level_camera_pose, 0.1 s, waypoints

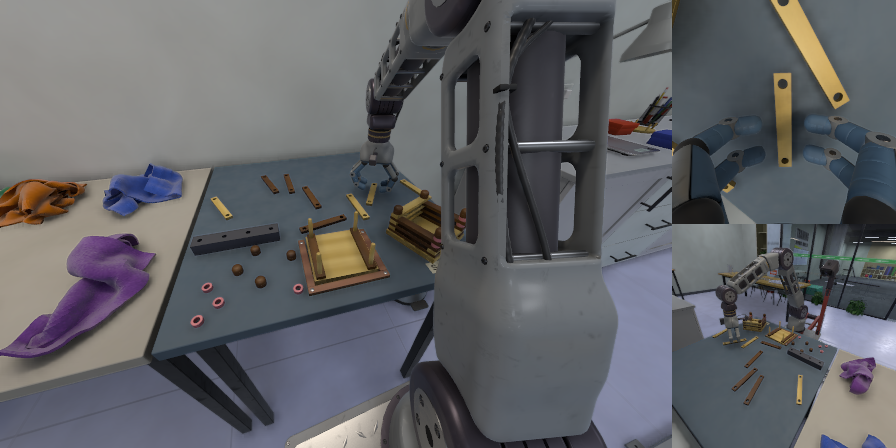R 114 351 614, 0 100 0, -97 0 26, 41, tips 19 -29 131, 18 28 130, -18 28 131, -18 -29 130. Base. Head -20 39. Camera 375, 0 63 78, 100 0 0
R529588404500600500403500526041t500500500i500500500m500500500r500500500 B500500500 E500500

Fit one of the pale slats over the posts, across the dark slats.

R529589404500600500403500526040t500502500m500498500r500502500 E503502
